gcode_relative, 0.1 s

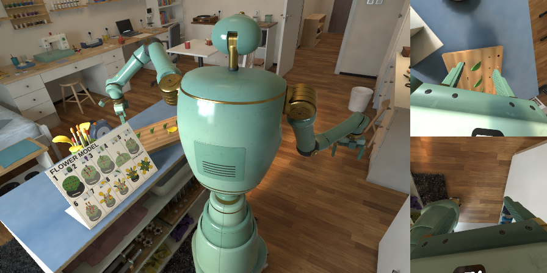R 350 -558 43, 0 -1 -100, 0 -100 1, 110. L 201 634 205, 13 9 -99, 85 50 16, 66. Base. Camera -783 -187 876, 78 27 -57, 29 -95 -5

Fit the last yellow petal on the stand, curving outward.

T2 G91 G1 X8.5 Y-17.4 Z-4.1 A-1.0 B0.3 C8.0 S65.7
